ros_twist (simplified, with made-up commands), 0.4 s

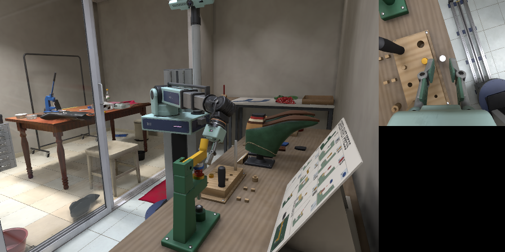R 530 474 90, 55 -15 -82, -27 -96 0, 31. Base. Camera 1337 843 420, -86 -46 -22, -46 89 -3

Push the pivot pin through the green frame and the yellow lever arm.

twist: {linear: {x: 0.013, y: -0.007, z: -0.020}, angular: {x: 0.00, y: 0.00, z: 0.00}}
gripper: {position: 0.031}
cmd_vel: {linear: {x: 0.000, y: 0.000}, angular: {z: 0.000}}
